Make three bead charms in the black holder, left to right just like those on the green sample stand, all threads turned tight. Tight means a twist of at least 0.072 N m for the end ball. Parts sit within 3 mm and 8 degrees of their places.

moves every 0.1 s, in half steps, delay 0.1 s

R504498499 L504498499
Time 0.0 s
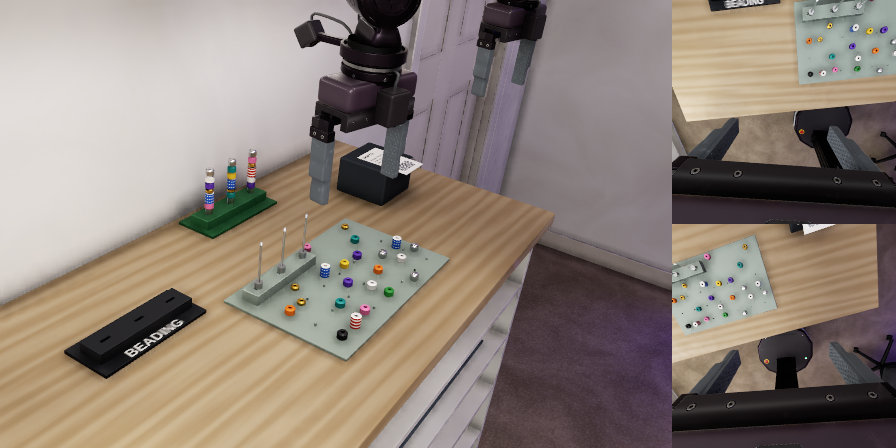C528 R572576519500600500568500573110e648501524 L513582429500600500568500573110e561500371

R513500520500506500500e506496501
R528500549500514500500e523492509
R541498573500520500500e532496519
R547498589500522500500e534502526
R549500592500524500500e532506527
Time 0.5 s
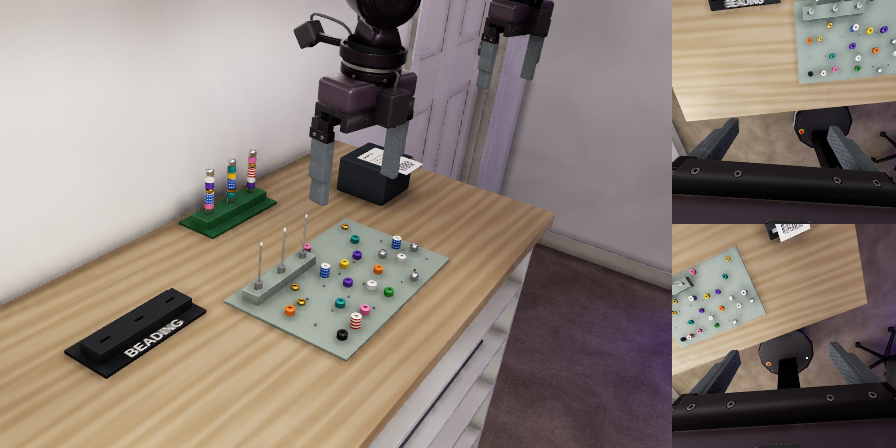C528 R578576531500600500576500565110e653499526 L513582429500600500568500573110e561500371

R549498592500526500500e530508523
R547498589500524500500e525510519
R545498585501524502500e519510518
R541498576503520501500e513508516
R534500562502516499500e504508509
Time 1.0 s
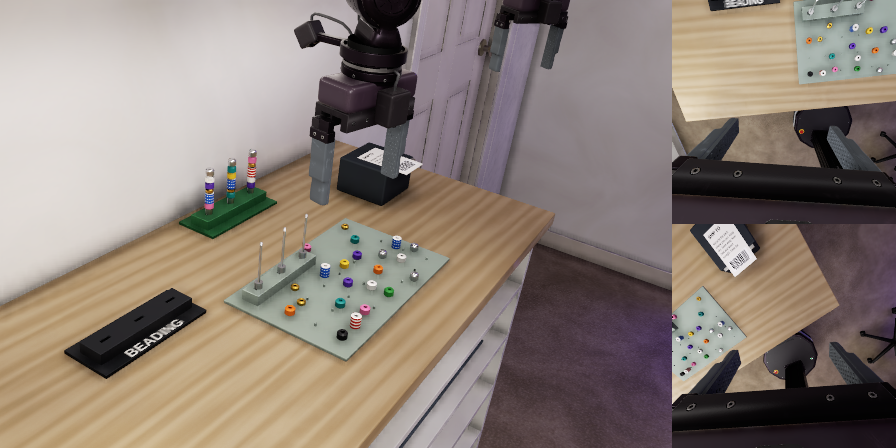C528 R590575556500600500589500545110e663501533 L513582429500600500568500573110e561500370

R525500546500512500500e497508507
R519500533500510500500e496506505
R513498520 L502498499
R507500507500502500500
hold
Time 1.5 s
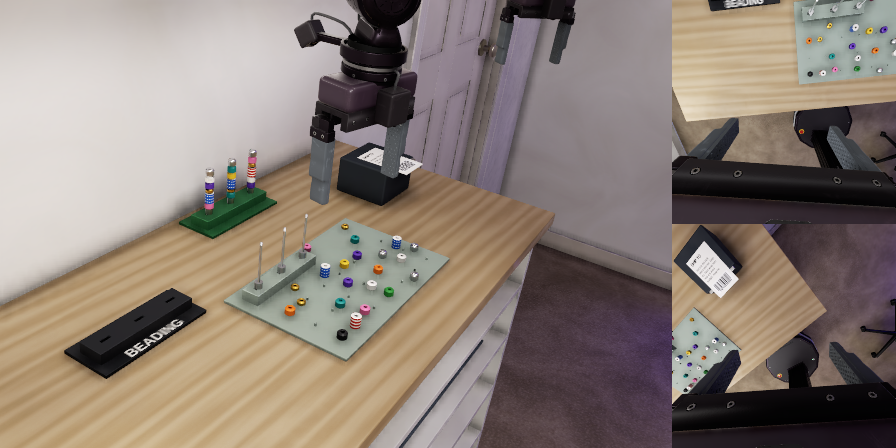C528 R595576566500600500593500537110e665502535 L513582429500600500568500573110e561500370

hold
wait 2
R504498499
R506498498
hold
hold
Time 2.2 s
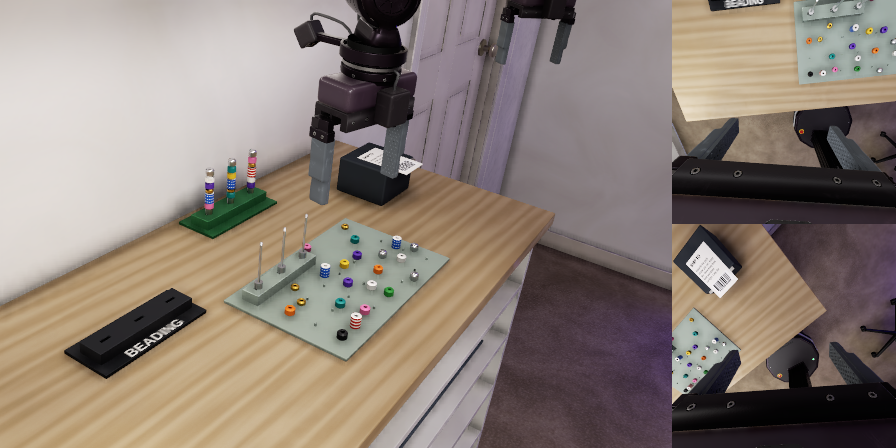C528 R595575566500600500593500537110e665502535 L513582429500600500568500573110e561500371

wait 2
L502498496500498500500
L500498493503496501500
L498498487504494499500
L498500482506490498500
R503498498 L496502479509488499500
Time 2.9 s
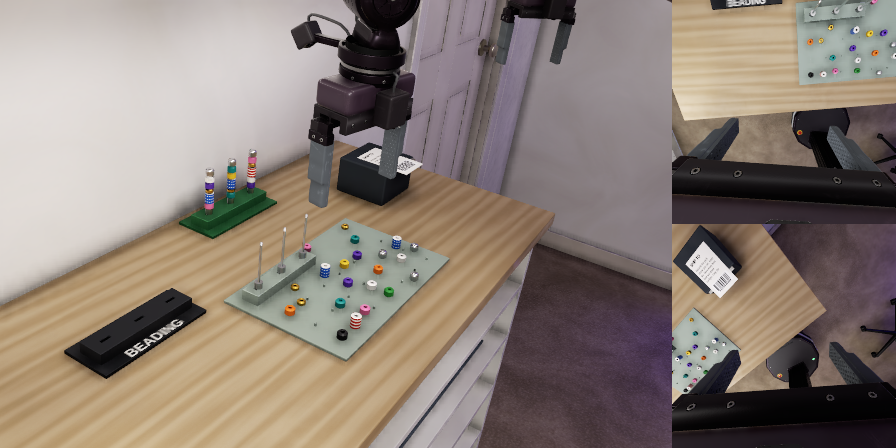C528 R595576566500600500593500537110e665502535 L513582428500600502566498575110e561501369

L495504474511486498500e504516473
L495506474512484497500e506516472
L497510473514482496500e504524466
L499514474516482494500
L500518478516482492500
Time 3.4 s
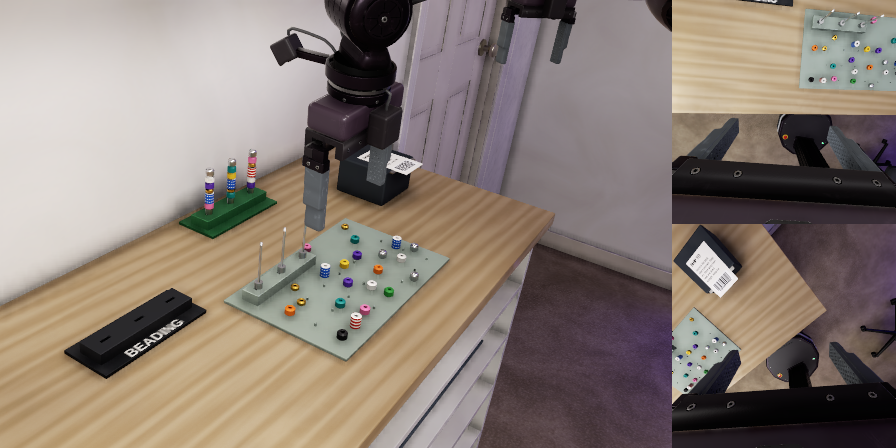C528 R595575566500600500593500537110e665502535 L511584421503599513554488583110e563507359

L503524483518482491500
L508530490517482489500
L512534499518484488500
L516538509522486486500
L520542520521488484500e487566477
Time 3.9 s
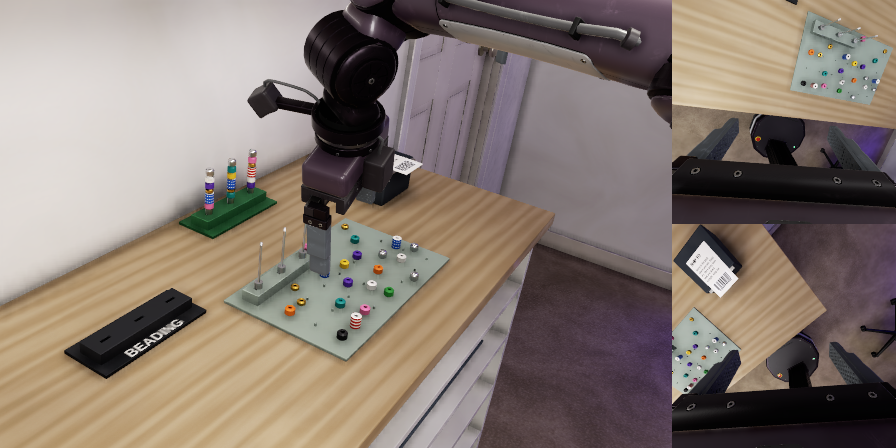C528 R595575566500600500593500537110e665502535 L511592418509595531538468587110e563521347

L525542534519490482500e478576486
L529542548521494481500e474582493
L534540562518498481500e469578501
L539536573517502482500e463576517
L545530583517506482500e459574525
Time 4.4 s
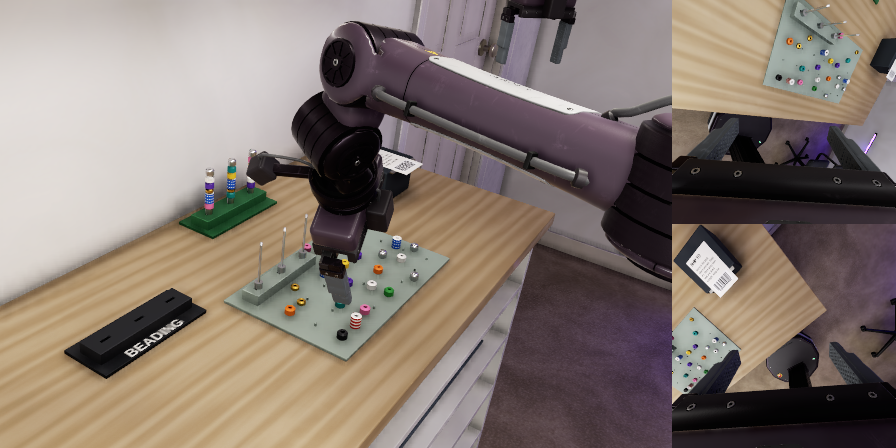C528 R595575566500600500593500537110e665502535 L517604429522584549523446581110e558540343

L552522593515510483500
L559516595512514485500
L564510597508516487500e454548554
L566504596503518491500e452532565
L566496593501522494500e452520575
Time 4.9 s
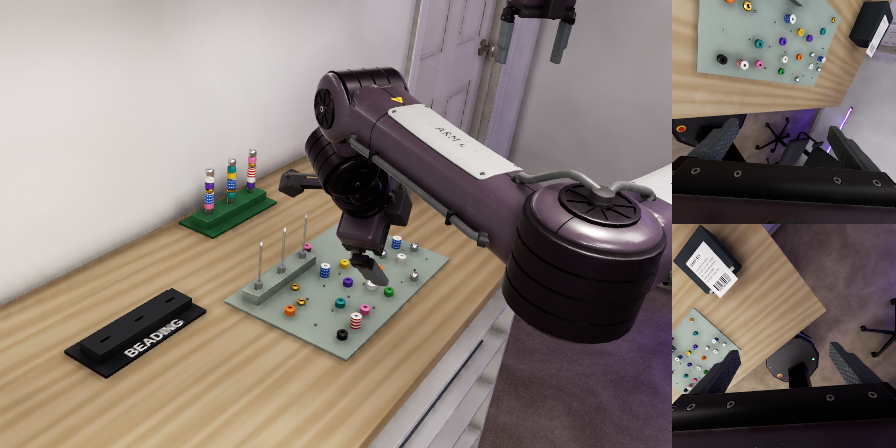C528 R595575566500600500593500537110e665502535 L531611454541573555521434572110e547557354

L571496585499522498500e453508577
L570494576497522502500e458494578
L566494567493524504500e463486585
L561496556491522508500e469476583
L553496544490520514500e477464578
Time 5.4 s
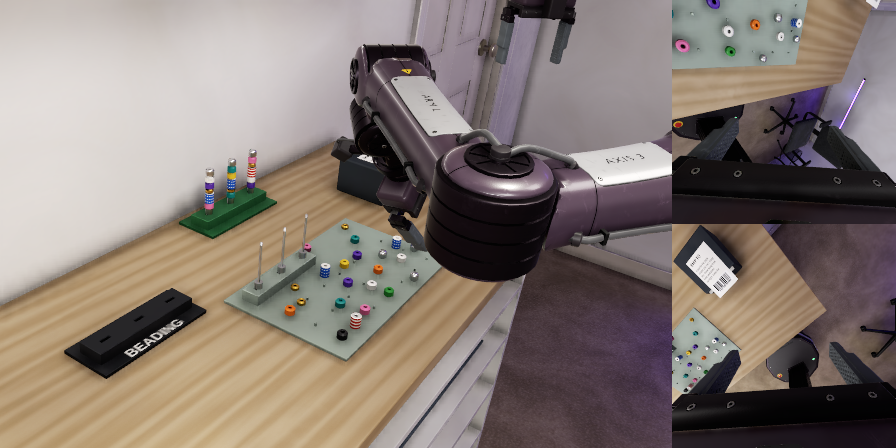C528 R595575566500600500593500537110e665503535 L550610477552574543536435567110e536557374

L545498535488520518500e480456578
L537502526486518519500e489450577
L525502519486514522500e496442570
L513500513485512524500e500438562
L503500505485510524500e508438559
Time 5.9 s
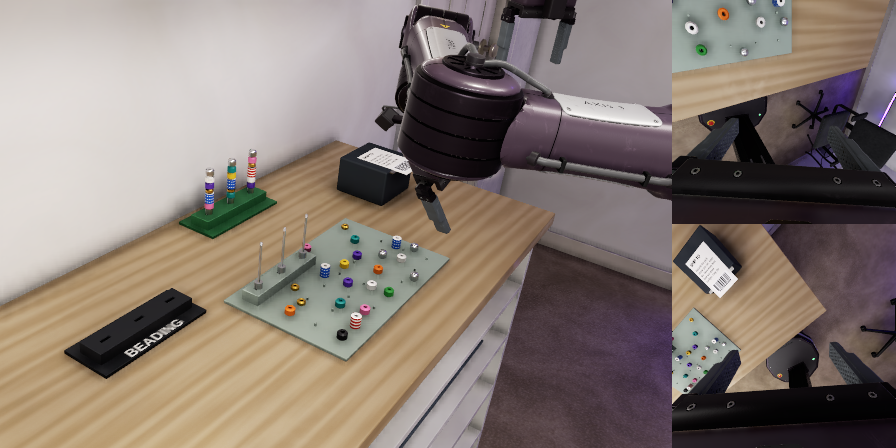C528 R595575566500600500593500537110e665502535 L560610486545586524557452566110e532544394

L496500501486508526500e513438552
L489498498488506525500e517442547
L483496497488504525500e520444544
L478496493489502524500e522448536
L476494492491500523500e523454531
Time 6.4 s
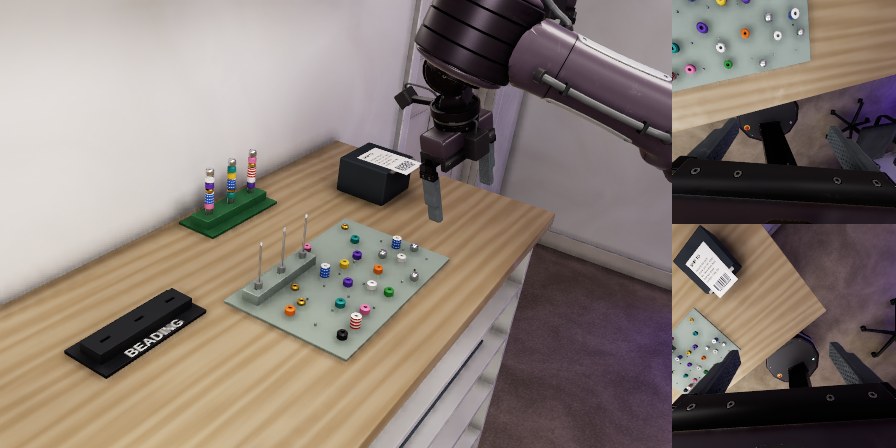C528 R595575566500600500593500537110e665502535 L558610487524597509571476567110e536528407

L476492492492500520500e522458526
L476490492493500519500e521464524
L477490491494500516500e518470519
L483492492494498513500e516476516
L487492494497498509500e512484514
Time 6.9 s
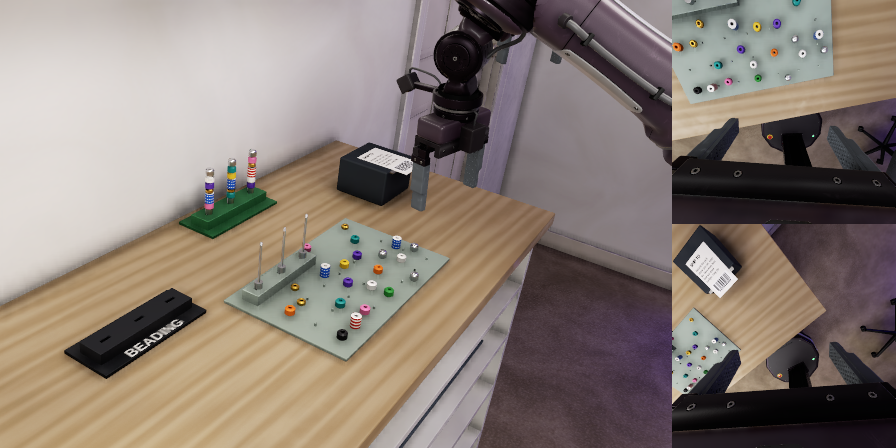C528 R595575566500600500593500537110e665502535 L551608485506600502574495568110e541516412

L492494496497500507500e508490512
L497498495
L501498497
hold
hold
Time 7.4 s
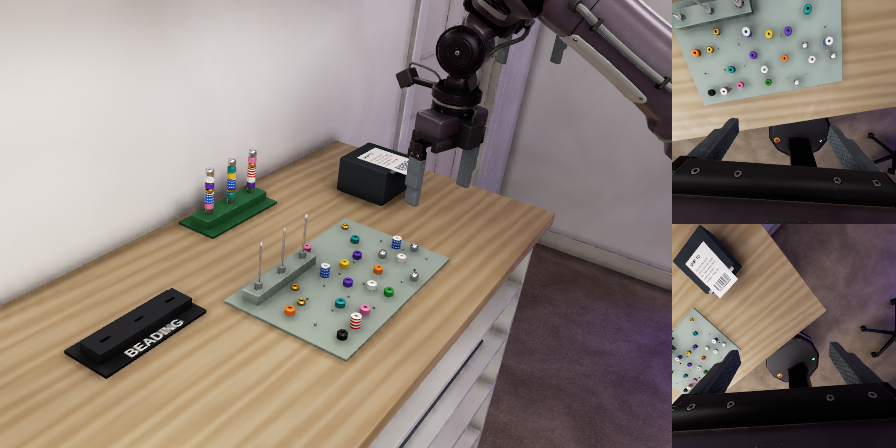C528 R595575566500600500593500537110e665502535 L549608484500600500573500568110e543514413

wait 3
L502498496
hold
L503498498
L503498498
hold
B501502498
B505512492
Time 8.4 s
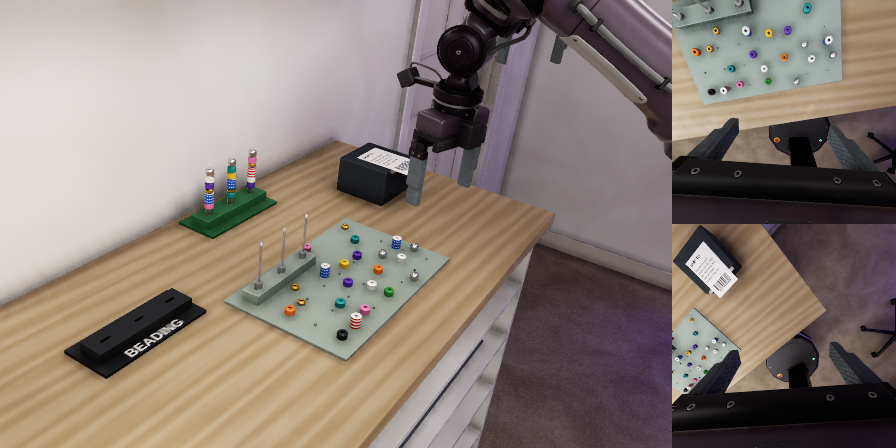C528 R595575566500600500593500537110e665502535 L549607484500600500573500568110e543514413

B511526482
B517538474
B521545469
B521547469
B518542472
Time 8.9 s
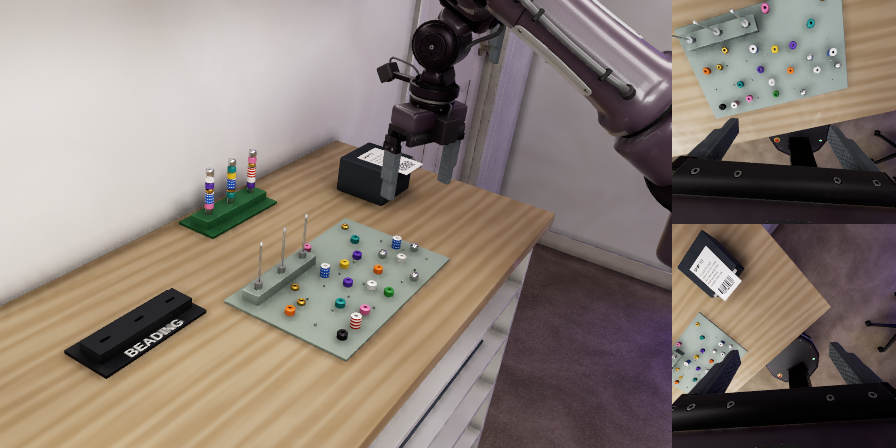C528 R590575564500600500595500530110e657502528 L538607486500600500578500562110e527514415

B513530479
B507515488
hold
hold
hold
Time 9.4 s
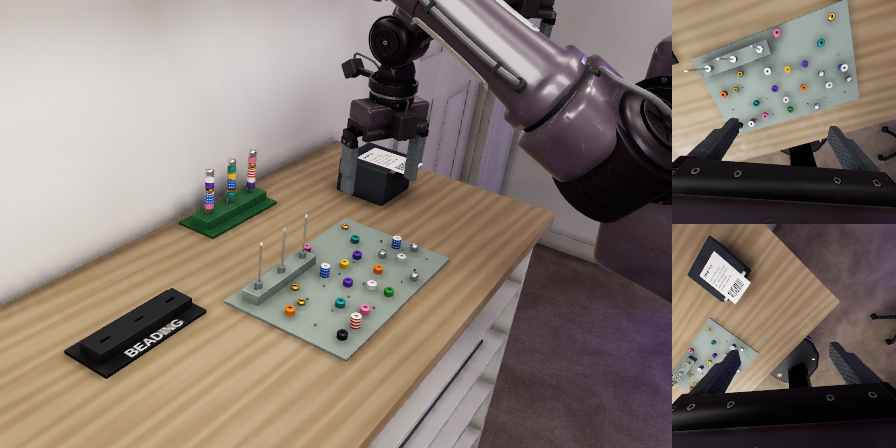C528 R585575562500600500597500524110e651502522 L527607488501600500582500557110e512513418

hold
hold
hold
hold
L506498498501500502500
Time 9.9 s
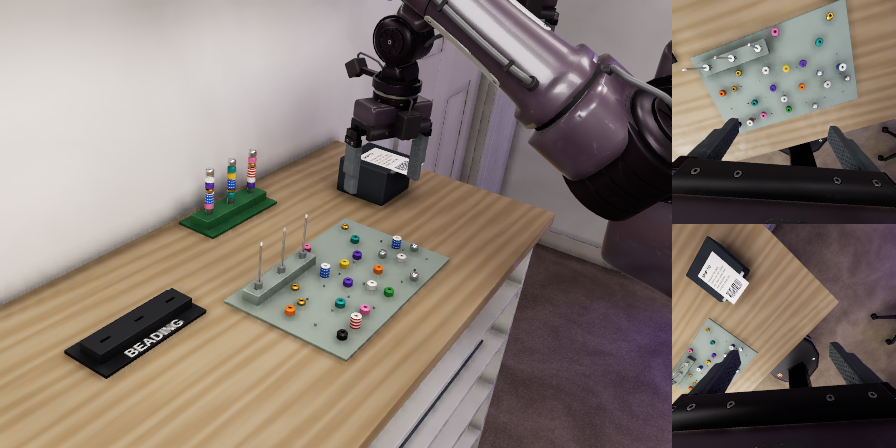C528 R585576562500600500597500524110e650502522 L528608488501600500582500557110e512514418

hold
L503498498500500500460
L480504492500498500460
L448514479500496500460
L422522470500494500500
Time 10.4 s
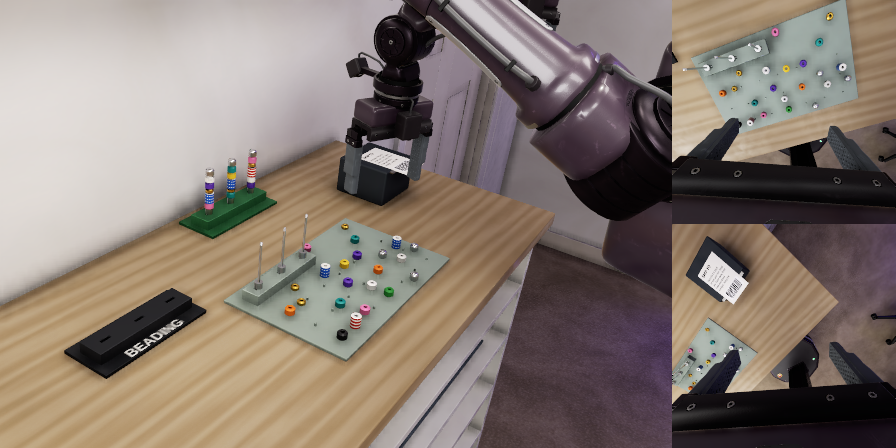C528 R586575563500600500597500524110e650502522 L527608487500600500582500558110e512514417

L410526466500494500460
L406526464500492500460e476534471
L405526465501492502460
L410526466501494502460
L417524469501494502500
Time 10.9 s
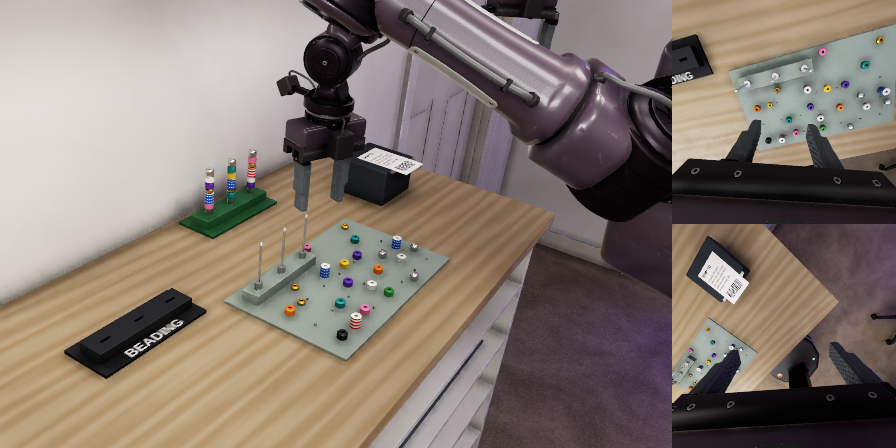C528 R585575562500600500597500524110e650502522 L502615479500600500578500563048e506521408

L433522475499494503500e488528496
L455526482498496501500e489530502
L477526491
L492520496
L502512499
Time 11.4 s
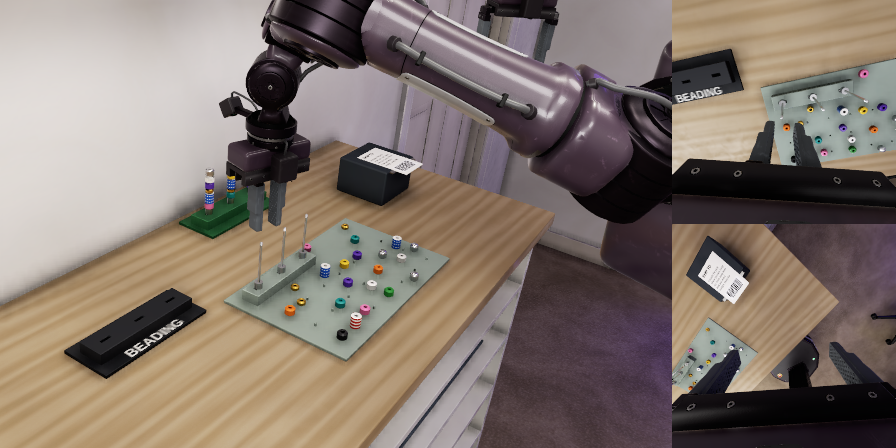C528 R585575562500600500597500524110e650502522 L486622473500600500575500566023e503528405

hold
hold
L502498499
hold
L502504499
L501524497
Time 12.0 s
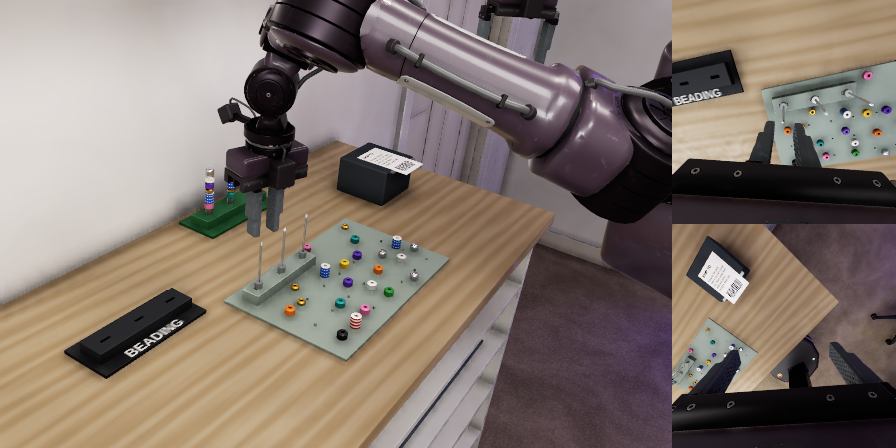C528 R585575562500600500597500524110e650502522 L485624474500600500575500566023e502529405

L499542496e489538509
L501548497
L502542499
L502530499e496526508
L502518499e496524505
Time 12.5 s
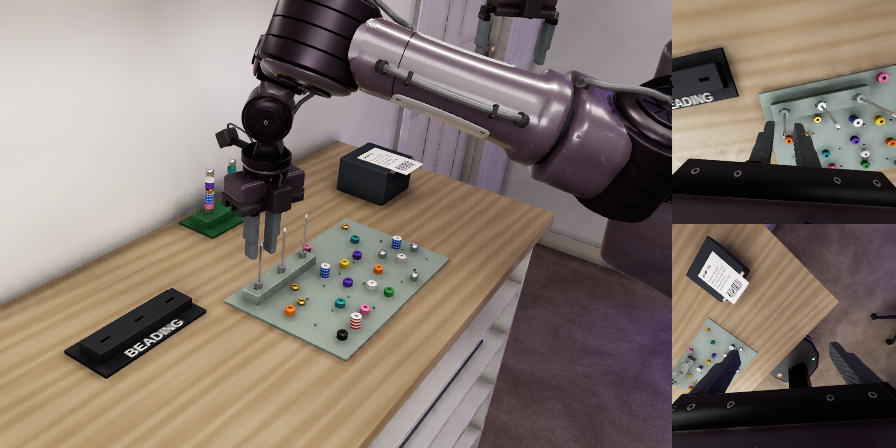C528 R585575562500600500597500524110e650502522 L485635473500600500575500566023e500536406

L503508498
hold
hold
L502498499500498500477
hold
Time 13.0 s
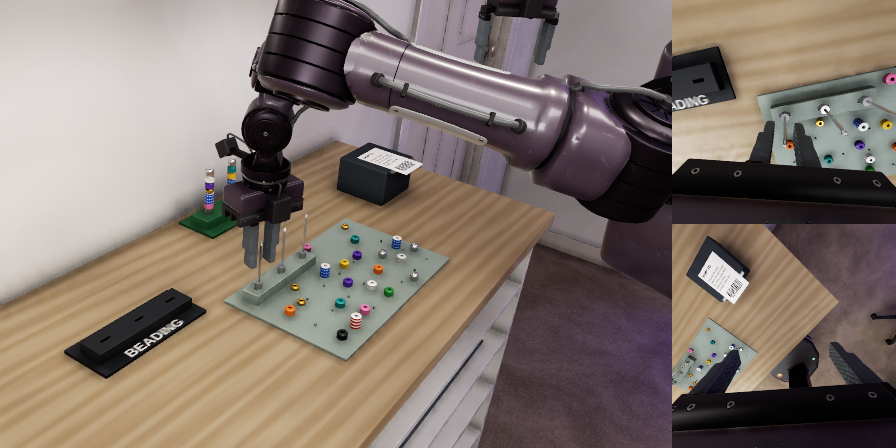C528 R585575562500600500597500524110e650502522 L485637473500600500575500566023e500539406

hold
hold
hold
hold
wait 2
L502472499
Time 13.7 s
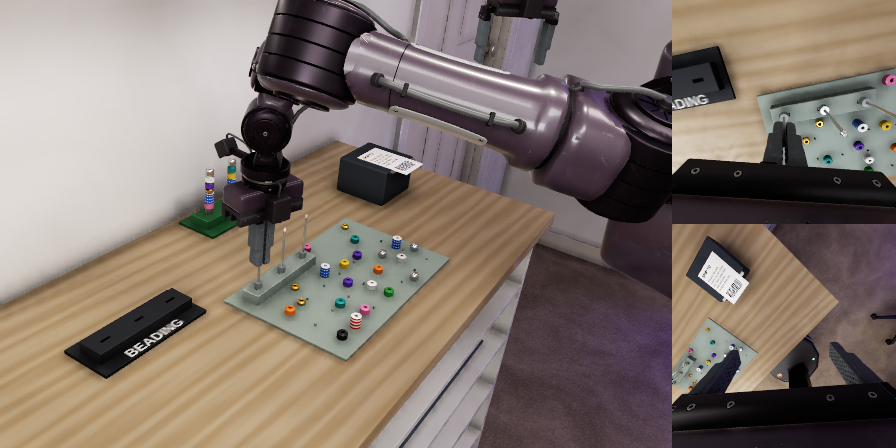C528 R585575562500600500597500524110e650502522 L485637473500600500575500566003e500539406

L499444496
L483426482
L465424466500502500500
L443446451
L429474439e501492476
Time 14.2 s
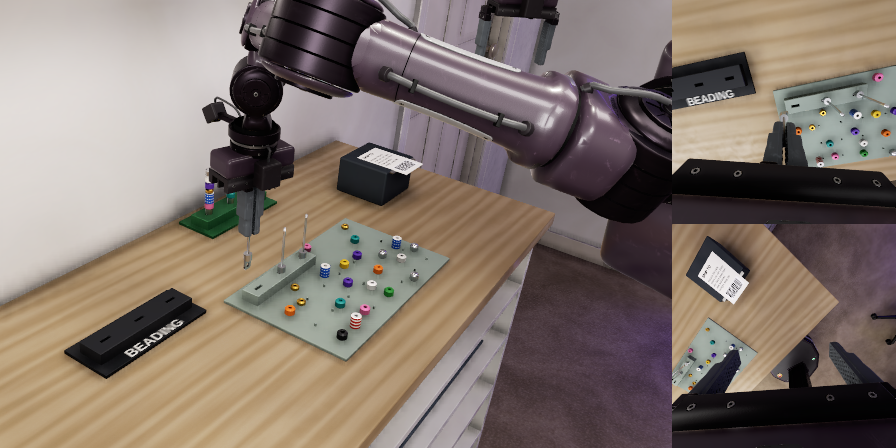C528 R585575562500600500597500524110e650502522 L479622468500600500575500566003e500534400

L422492434e501496480
L421498435501502502500e499504484
L422498434e498508489
L424498433e498502501
L425498434e498504511
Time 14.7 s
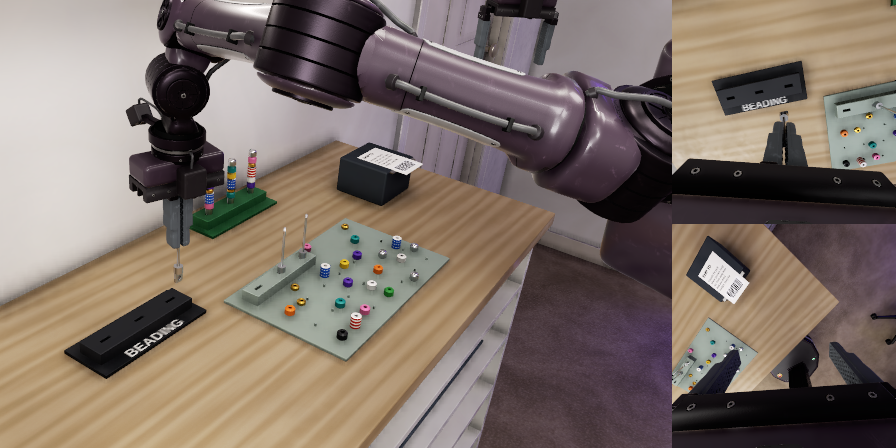C528 R585575562500600500597500524110e650502522 L456620450500600501576499565003e500534392

L425498437498502501500
L432506442
L446516452
L471528474
L494536492
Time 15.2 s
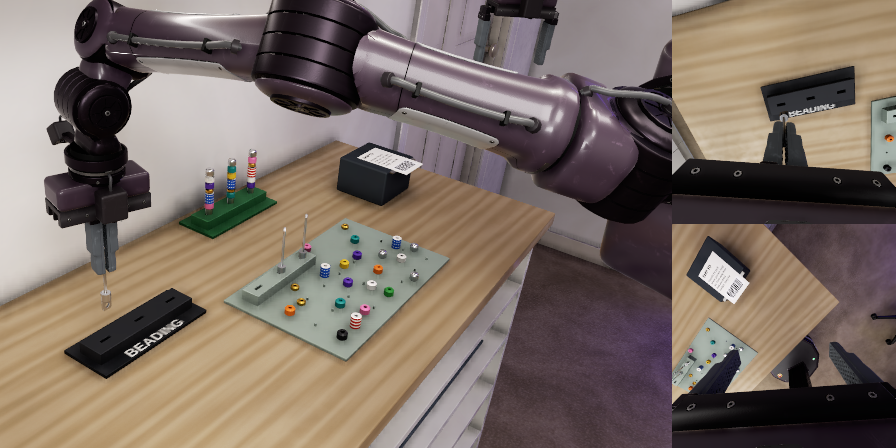C528 R585575562500600500597500524110e650502522 L438623435501600500576499564003e500536396

L504530499
L504518499
L504508499
hold
hold
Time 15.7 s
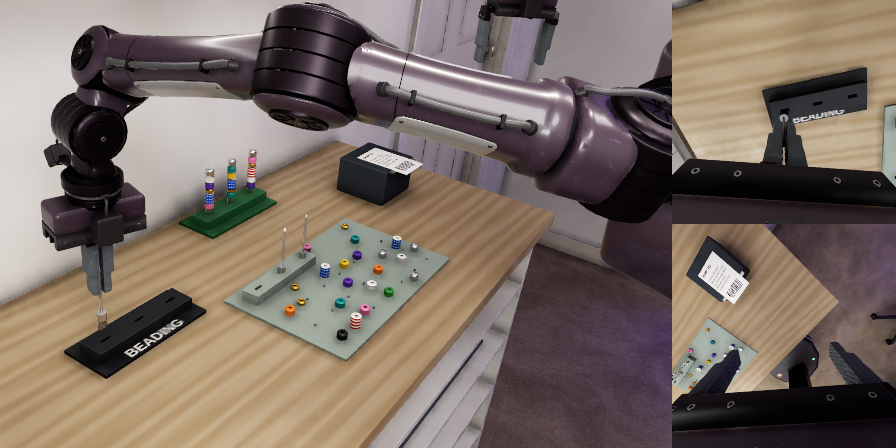C528 R585575562500600500597500524110e651502522 L437630435500600500576500564003e499540397

hold
hold
hold
L507496500
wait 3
L505504497
L508512497501498502500
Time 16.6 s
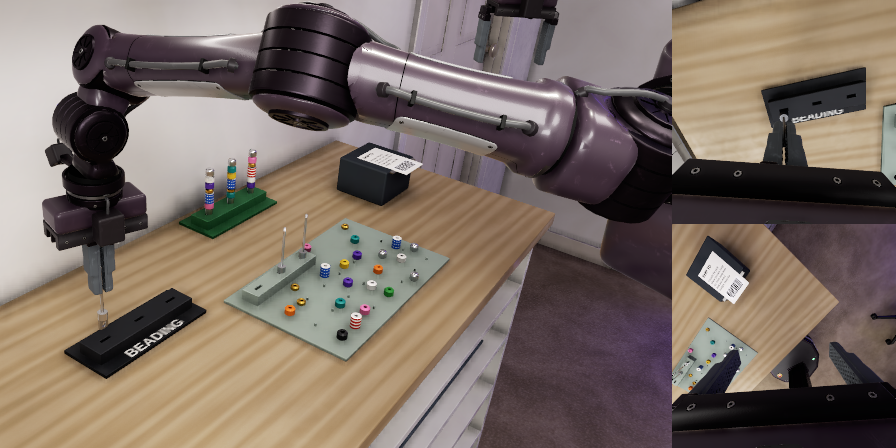C528 R585575562500600500597500524110e650502522 L437629435500600500576500564003e499540396

L508516497
L505516497500498500500
L503516498
L504516499
L506514501
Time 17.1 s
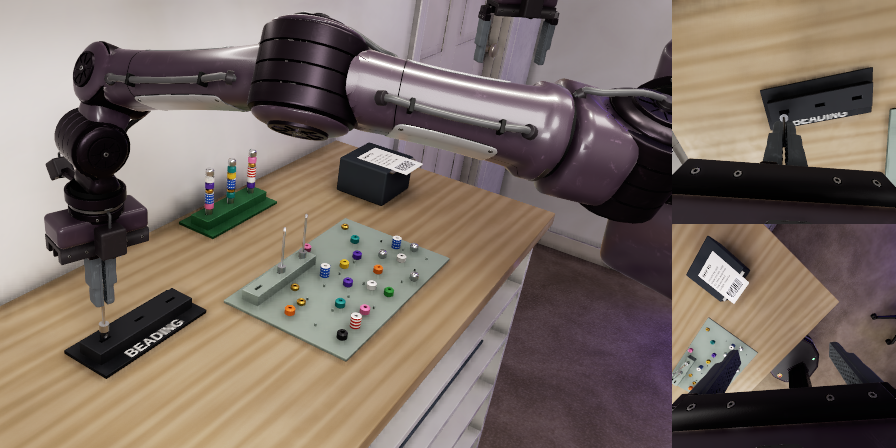C528 R585575562500600500597500524110e650502522 L438634435500600500575500566003e499542395

L504512499e498518511
Le498518511
hold
L504498499
hold
